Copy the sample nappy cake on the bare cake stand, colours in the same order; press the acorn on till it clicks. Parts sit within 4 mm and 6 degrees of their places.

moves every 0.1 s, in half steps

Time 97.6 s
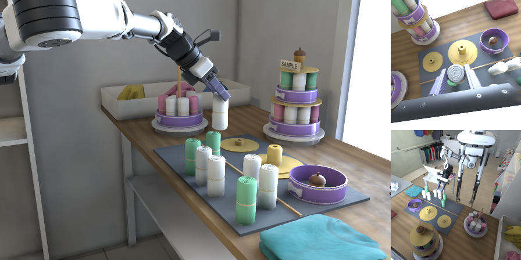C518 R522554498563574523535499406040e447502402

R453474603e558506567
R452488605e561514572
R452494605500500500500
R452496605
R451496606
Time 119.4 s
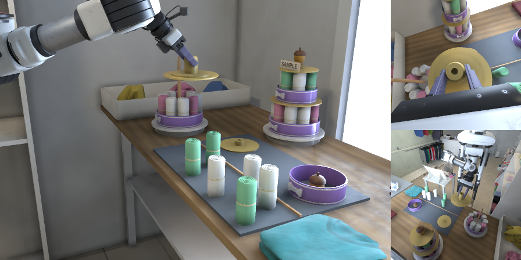C518 R499540552563574523535499406041e470500448

R423446565
R427450560
R439458549e498488566
R457472533e504512551
R480486517e507518530
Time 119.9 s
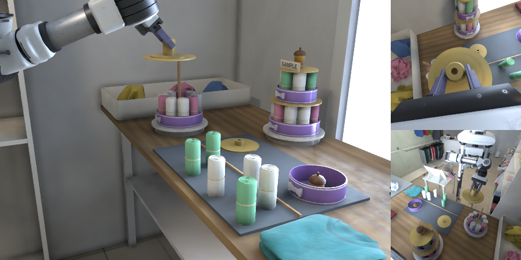C518 R482528565563574523535500406041e470497465

R493496507
hold
R500500500
R501500502
R504500517
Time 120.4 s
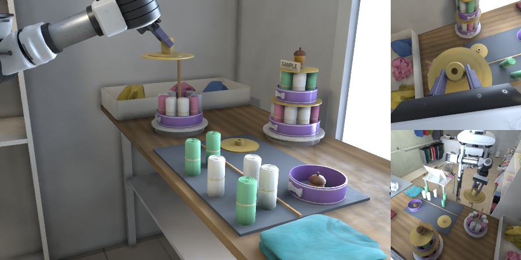C518 R482528566563574523535500406041e471498466

R510502535
R514504554
R517506564
R517504569
R518504570500500497500
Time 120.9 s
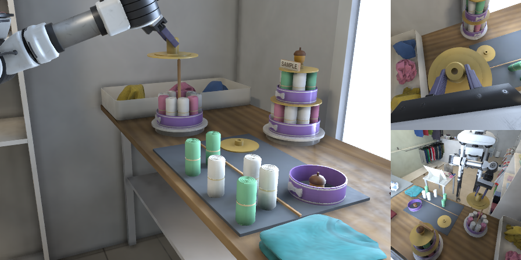C518 R486529581563574523534499406041e470499478

R518504570
R517506569
R516506560
R512510548
R507516527
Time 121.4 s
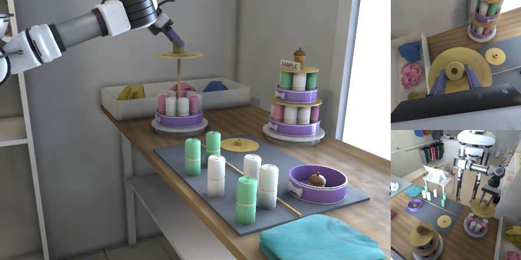C518 R489531596563574523534499406041e466501493

R503522510
R500524500
R499524498
R500522500
R498520501
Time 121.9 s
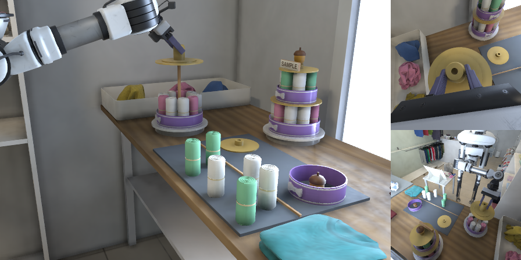C518 R490537596564574523534499406041e467503494

R498514501
hold
hold
hold
R500518500
R502540499
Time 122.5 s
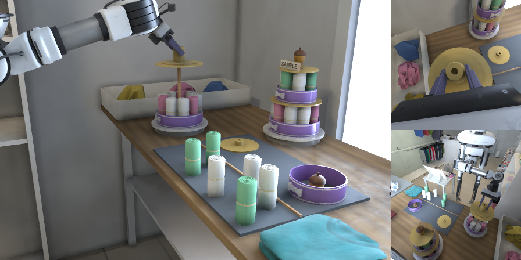C518 R489539596564574523534499406041e467505494

R502564499
R500574500
R499580498
R500578500
R500568500
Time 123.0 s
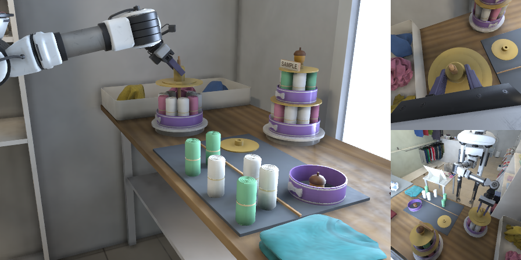C518 R490558596564574523534499406041e469513494

R500554500
R500536500
R500526500500500500511
R500514500
hold
